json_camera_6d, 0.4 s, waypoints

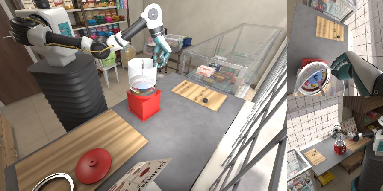R 67 -159 669, -34 87 37, 92 22 32, 0, tips 15 41 124, 24 55 126, 6 55 125, -10 43 56, -22 42 51. Base. Camera 584, -3 -79 -61
{"arm": {"position": [0.067, -0.159, 0.669], "rotation": [-0.194, -0.446, 0.874, 0.921, 0.225, 0.319], "gripper": 0.000, "thumb": [0.015, 0.041, 0.124], "index": [0.024, 0.055, 0.126], "middle": [0.006, 0.055, 0.125], "ring": [-0.010, 0.043, 0.056], "little": [-0.022, 0.042, 0.051]}, "base": [0.000, 0.000, 0.000]}

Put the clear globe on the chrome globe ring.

{"arm": {"position": [0.068, -0.158, 0.670], "rotation": [-0.197, -0.443, 0.875, 0.930, 0.197, 0.309], "gripper": 0.000, "thumb": [0.015, 0.054, 0.119], "index": [0.022, 0.047, 0.123], "middle": [0.006, 0.048, 0.121], "ring": [-0.010, 0.042, 0.056], "little": [-0.022, 0.042, 0.051]}, "base": [0.000, 0.000, 0.000]}
